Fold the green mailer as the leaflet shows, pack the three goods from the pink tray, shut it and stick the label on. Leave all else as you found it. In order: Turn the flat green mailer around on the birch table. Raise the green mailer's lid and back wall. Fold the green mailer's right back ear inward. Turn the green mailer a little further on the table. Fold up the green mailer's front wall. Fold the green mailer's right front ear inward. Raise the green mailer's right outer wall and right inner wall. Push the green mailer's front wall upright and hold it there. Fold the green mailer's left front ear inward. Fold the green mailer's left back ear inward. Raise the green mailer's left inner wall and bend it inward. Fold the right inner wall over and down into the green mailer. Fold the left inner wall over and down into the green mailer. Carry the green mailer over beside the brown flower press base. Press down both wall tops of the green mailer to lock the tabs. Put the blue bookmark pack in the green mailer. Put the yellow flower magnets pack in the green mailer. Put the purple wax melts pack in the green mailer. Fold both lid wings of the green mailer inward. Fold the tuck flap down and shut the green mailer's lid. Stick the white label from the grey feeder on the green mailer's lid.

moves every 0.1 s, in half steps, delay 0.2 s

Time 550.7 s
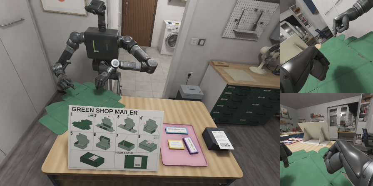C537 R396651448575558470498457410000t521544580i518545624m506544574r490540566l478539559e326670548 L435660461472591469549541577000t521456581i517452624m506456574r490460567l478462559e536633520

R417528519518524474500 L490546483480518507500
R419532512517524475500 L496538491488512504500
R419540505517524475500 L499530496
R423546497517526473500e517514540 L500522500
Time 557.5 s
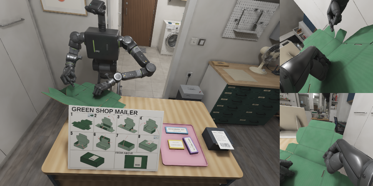C537 R397649453544579457461474412000t521544580i518547624m506544574r490540566l478539559e350676537 L433671454460582458557558558000t521456581i523454624m506456574r490460567l478462559e535642524

R500500500 Li501511495
hold
R501500502500496503500 Li502511495
R500502507498490504500
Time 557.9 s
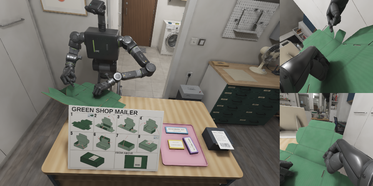C537 R397649453544579457461474412000t521544580i518547624m506544574r490540566l478539559e350676537 L432671455460582459557558558000t521456581i518453624m506456574r490460567l478462559e535642524

R502504516496482505500
R504506526493474508500
R507508530490468510500
R508512531490464510500
